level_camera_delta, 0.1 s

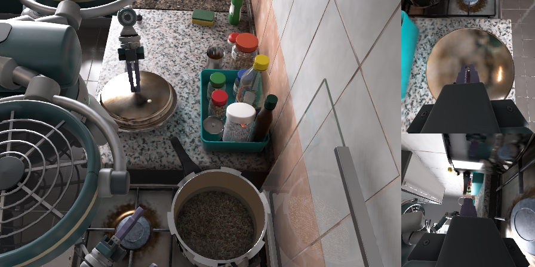R -123 877 306, 58 -9 81, 5 100 7, 0. L -177 854 731, 8 81 -57, -99 0 -14, 8. Camera 1016, 4 84 54, 100 -5 0

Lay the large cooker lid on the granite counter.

R500500500500500500501 L500516495506500500492
